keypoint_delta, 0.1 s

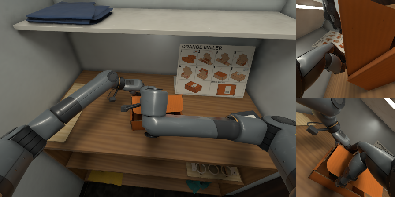R -11 441 396, -2 98 20, -6 -20 98, 96, tips 16 -12 121, 29 101 125, 6 104 124, -18 103 121. L -35 517 529, 31 92 26, -93 35 -14, 0, tips 16 -46 121, 24 -52 125, 6 -49 123, -14 -42 57. Base. Head 0 46. Camera 597, 0 72 70, 100 0 0

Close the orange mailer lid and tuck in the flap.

R500502521504489478505521458t500508502i498486503m500500500r500500500 L501502499496503497504500498t504478488i499516493m500512493r500500500 B500500500
